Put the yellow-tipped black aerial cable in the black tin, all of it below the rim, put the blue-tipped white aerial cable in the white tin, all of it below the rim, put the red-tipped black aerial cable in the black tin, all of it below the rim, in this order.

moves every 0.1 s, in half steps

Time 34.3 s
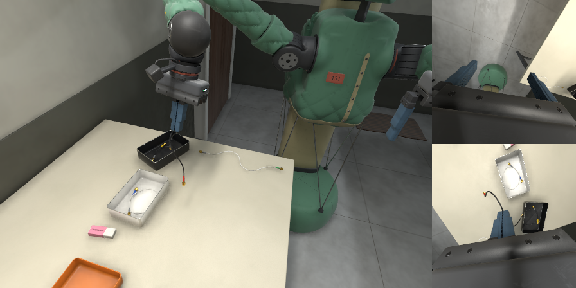C539 R475590377483597481413494549001e468508508 L602572345500600500401500517110e724534374

R444496575486560503500
R448498569489558504500
R453500564491554503500
R459506557492538503500
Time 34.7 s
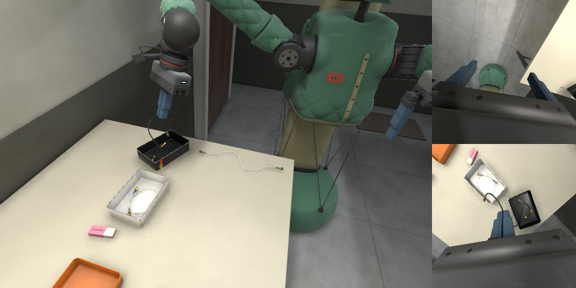C539 R464591391473595482441499580001e469507523 L602572345500600500401500517110e724534374

R463512556494524502500e498504530
R469514545496516501500e497504520
R479512537499512503500e497506510
R493522534e494512506
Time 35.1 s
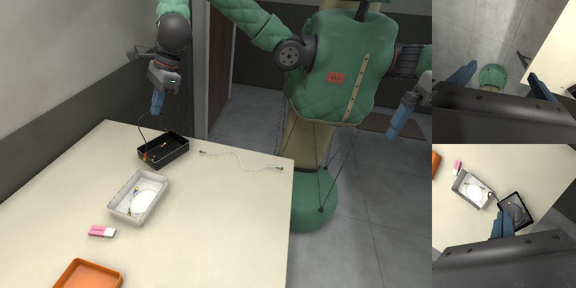C539 R458595400470594483450500587001e468508532 L602572345500600500401500517110e724534374

R505532538e493514509
R512528545e494510519
R514516552e499508526
R514506557501502497500e503504531
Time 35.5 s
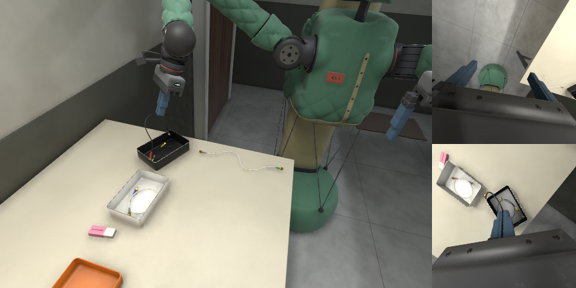C539 R460601410470594483450500587001e469510540 L602572345500600500401500517110e724534374

R515502554504502494500
R513504542510500486500
R507508527517500475500
R502514512518500468500
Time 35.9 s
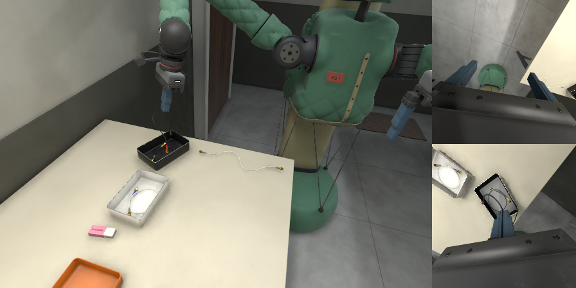C539 R462603418484598491450500587001e468512545 L602572345500600500401500517110e724534374

R501516504518500468500
R502512493513500476500
R500506483510500486500 L505496502
R497504473
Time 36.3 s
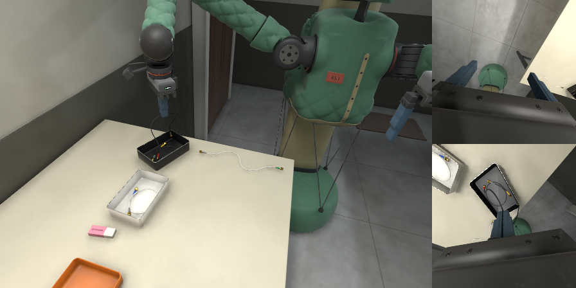C539 R461606416499600500450500587001e463519540 L602572345500600500401500517110e724534374

R494502466501500497500
R495506474
R497512486498502501500
R501520497498512501500 L501496504
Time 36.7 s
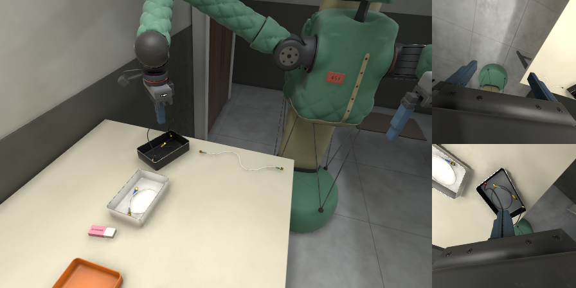C539 R460609410500600500452500588001e460522534 L602572345500600500401500517110e724534374

R503524503498522501500e500496477
R502516506498518501500e501496478
R503502503e496504482
Re494508483
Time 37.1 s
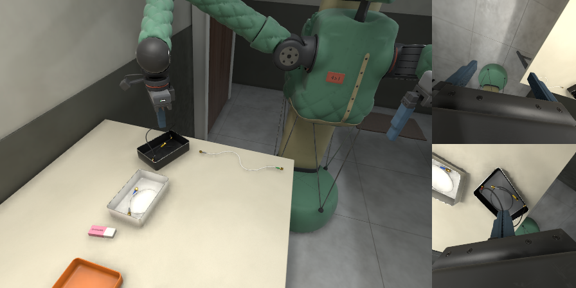C539 R460612410500600500461500592001e461521533 L602572345500600500401500517110e725534374

hold
R501498502500506500500
R503508501500540500500
R503518503500576500500
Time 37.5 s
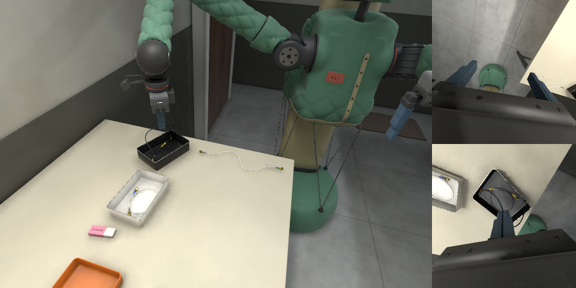C539 R460614410500600500481500598001e462519532 L602572345500600500401500517110e724534374

R503526503500598500500e523458456
R503530501500608500500e527450446
R503536501500614500500e527452439
R501540502500614500500e526456436
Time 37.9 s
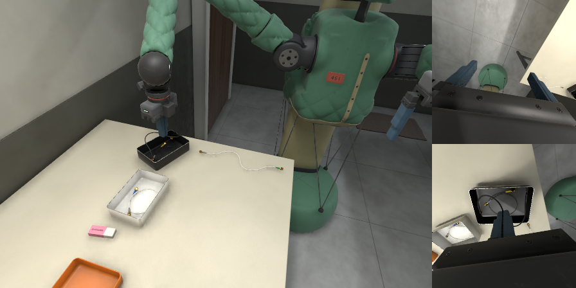C539 R460621410500600500550500587001e468508524 L602572345500600500401500517110e724534374

R501544502498608501500e528462429
R501546502498600501500
R503542501500580500500
R501540504500560500500
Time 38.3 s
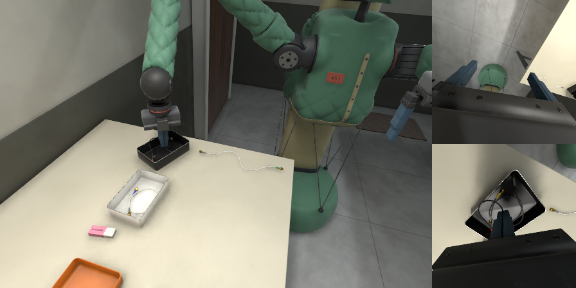C539 R460631410500600500595500531001e474500512 L602572345500600500401500517110e724534374

R501534502498538501500
R501526502499522503500
R503512503500510500500
R503500503500502500500
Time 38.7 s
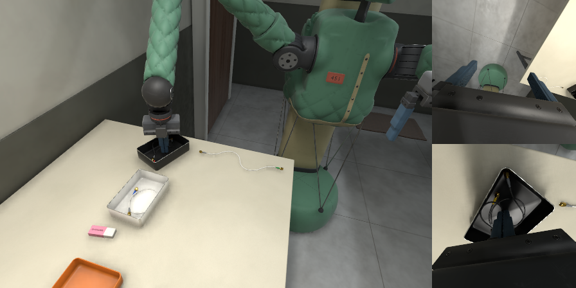C539 R460638410500600500599500511001e475499506 L602572345500600500401500517110e724534374

hold
hold
hold
R503496501500500500511
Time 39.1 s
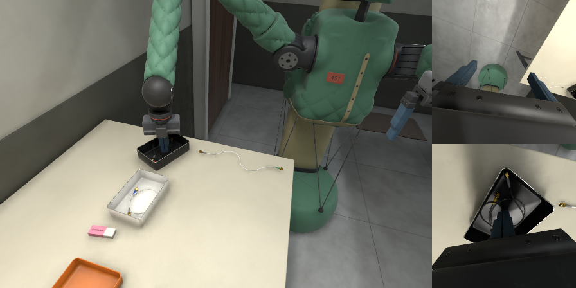C539 R460638411500600500599500512001e475499506 L602572345500600500401500517110e724534374

hold
hold
hold
R501482502
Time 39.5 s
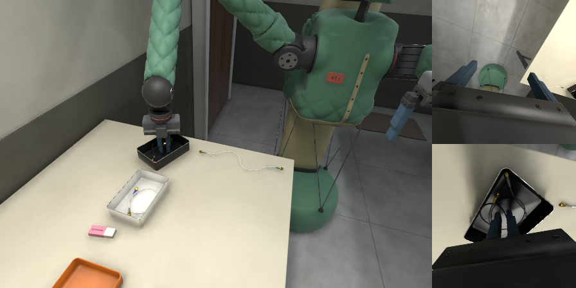C539 R460638411500600500599500512012e475499506 L602572345500600500401500517110e724534374

R503454501
R503424501500500500523e514480516
R503398501e521472524
R503386501500500500532e523472530
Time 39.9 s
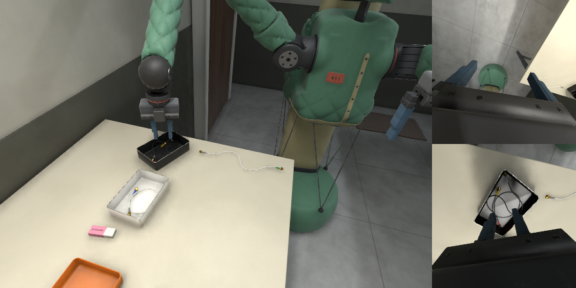C539 R460620410500600500599500512045e479493513 L602572345500600500401500517110e724534374

R503386501
R501400502500500500524
R501424502
R501452502
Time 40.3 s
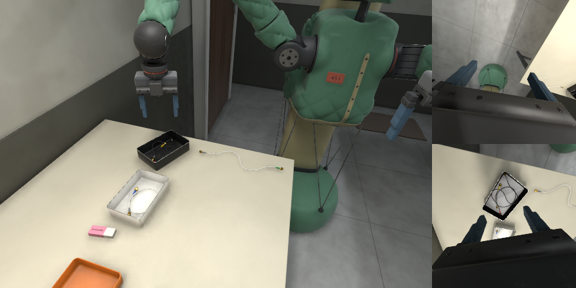C539 R460601411500600499599500512080e484488521 L602572345500600500401500517110e724534374

R503478501
hold
R503496501
hold
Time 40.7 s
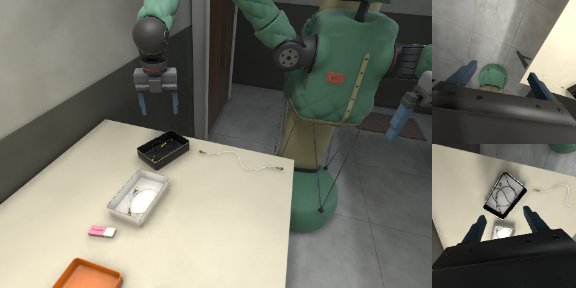C539 R460600410500600500599500512080e485488522 L602572345500600500401500517110e724534374

hold
hold
hold
hold
